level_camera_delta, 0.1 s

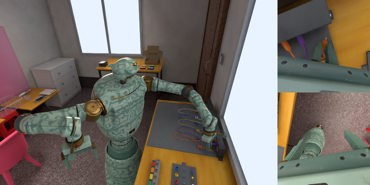R -288 601 460, 0 100 1, -91 1 -42, 110. L 420 824 695, 11 99 -12, -73 -1 -69, 12. Base. Camera 860, -2 48 88, 100 5 0

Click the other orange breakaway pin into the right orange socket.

R500500500 L512495500506455507488 B500500500
